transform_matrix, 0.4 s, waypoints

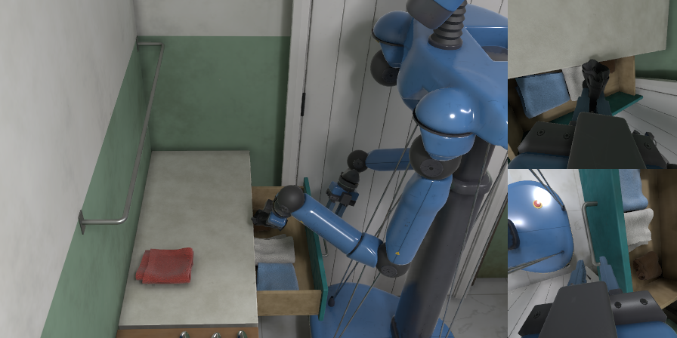R 203 -163 740, 36 27 -89, 93 -1 37, 28. L 417 -45 851, 16 -53 -83, -34 -82 46, 15. Base. Camera 543 1187 2014, -4 -79 -62, -100 4 2
right matrix: -0.092 0.927 0.363 0.203 0.963 -0.010 0.271 -0.163 0.255 0.374 -0.892 0.740; gripper: 0.028
left matrix: 0.926 -0.340 0.162 0.417 -0.208 -0.821 -0.532 -0.045 0.314 0.459 -0.831 0.851; gripper: 0.015
base: 0.000 0.000 0.000

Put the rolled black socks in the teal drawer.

right matrix: -0.091 0.927 0.363 0.203 0.962 -0.012 0.273 -0.164 0.257 0.374 -0.891 0.740
left matrix: 0.950 -0.307 -0.063 0.373 -0.276 -0.722 -0.634 -0.181 0.149 0.620 -0.771 0.784; gripper: 0.012
